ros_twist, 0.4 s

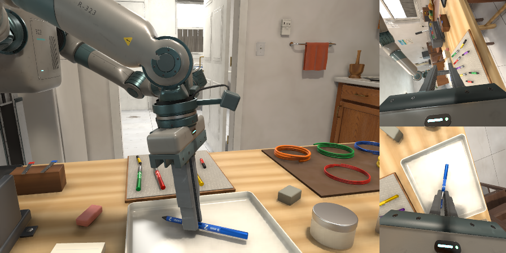R 635 -673 27, 13 -6 -99, -38 -93 0, 10. L 588 -321 140, -36 -89 -26, 10 24 -97, 36. Camera 611 -1061 296, 5 96 -27, 100 -5 0

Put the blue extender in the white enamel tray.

right_twist: {linear: {x: 0.001, y: 0.000, z: -0.008}, angular: {x: 0.00, y: 0.00, z: 0.00}}
right_gripper: {position: 0.000}
left_twist: {linear: {x: 0.000, y: 0.001, z: 0.001}, angular: {x: 0.00, y: 0.00, z: 0.00}}
left_gripper: {position: 0.036}
